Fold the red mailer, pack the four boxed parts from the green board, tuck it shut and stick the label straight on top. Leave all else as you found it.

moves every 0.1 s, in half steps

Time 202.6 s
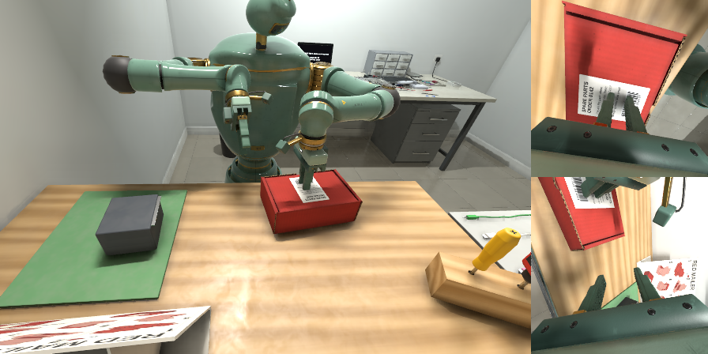C536 R490582391519564426516423438050e409543416 L532604387500600500476500597020e590555429

L499508502
L499508502496500499500
L499504502490500497500
L503494503
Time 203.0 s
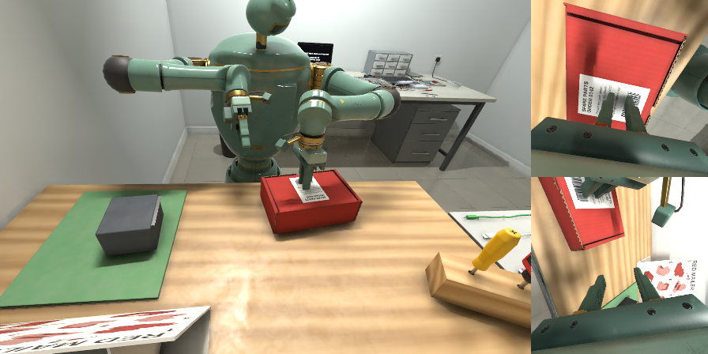C536 R490582391519564426516423438050e409543416 L532604387501600495475505597019e591556429

L510486503
L527490508506500500500
L538500511510500501500
L527506508508500502500
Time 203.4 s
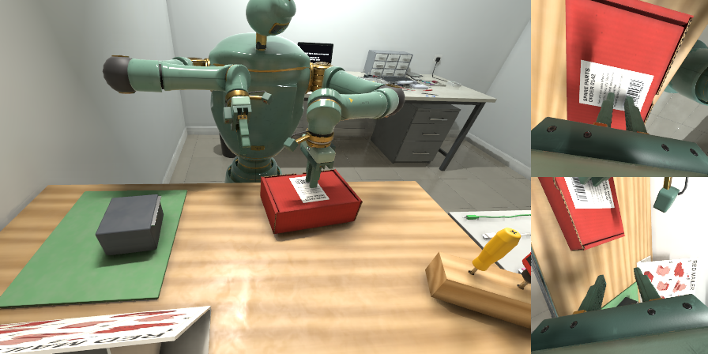C536 R490582391519564426516423438050e409543416 L538603388500600499475501597020e595555431

L510508503
L499508502
L499508502
L499508502494500498500
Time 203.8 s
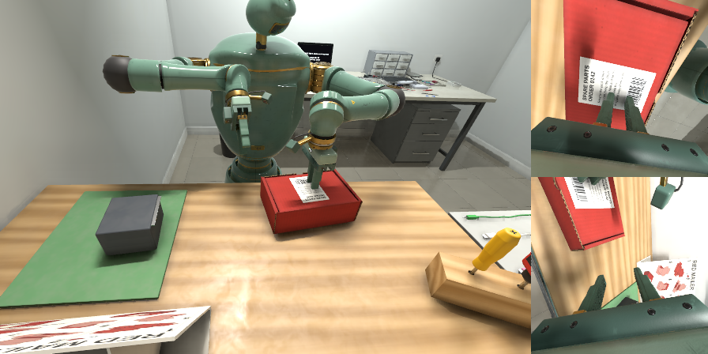C536 R490581391519564426516423438050e409543416 L538604388500600499475501597020e596555432

L499504502490500497500
L499494502494500498500
L503480503498500499510
L521450508500500500500
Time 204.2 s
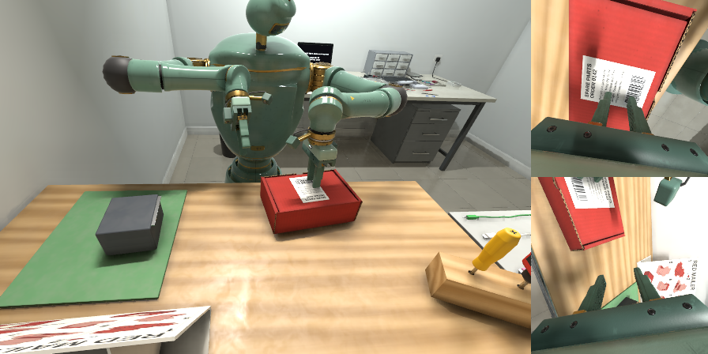C536 R490582391519564426516423438050e409543416 L539601388501600495476505597029e597554432

L543428516502500501518
L570432526498500499500
L587446531494500498516e566480554
L595452533494500498500e569490563
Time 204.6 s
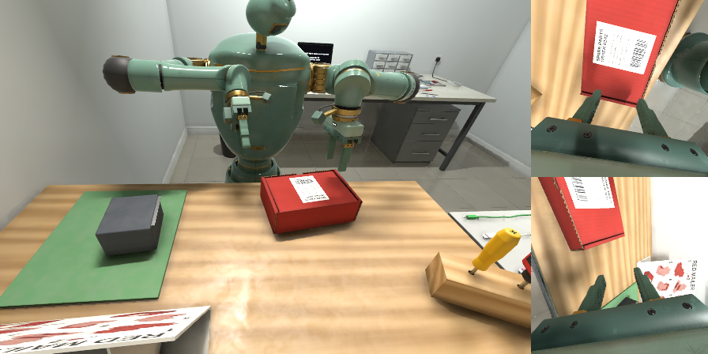C536 R490582391519564426516423438050e409543416 L555588394502600492476508597063e608547441

L596454534494500498517
L596454536493500496500
L590458534493500496500
L555474520
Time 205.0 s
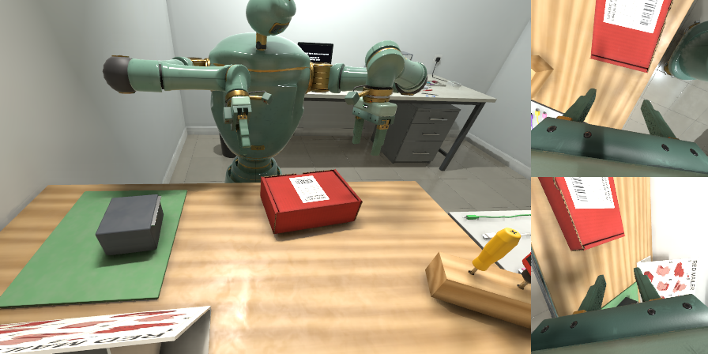C536 R491582391519564426516423438050e409543416 L575578400503599486476514596080e621545456

L519490507
hold
hold
hold
hold
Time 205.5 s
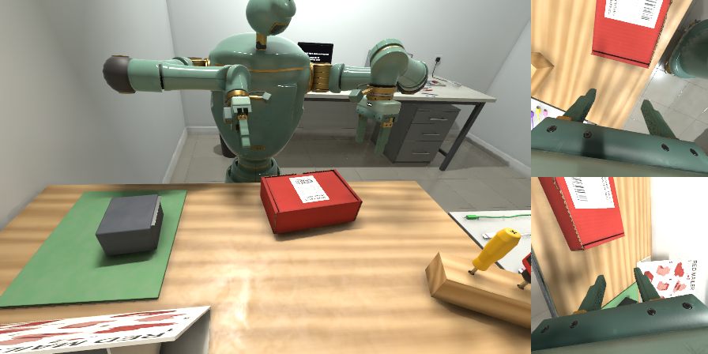C536 R490582391519564426516423438050e409543416 L575578401504599487476514596080e622545458

hold
hold
R502498501 L499500502
hold
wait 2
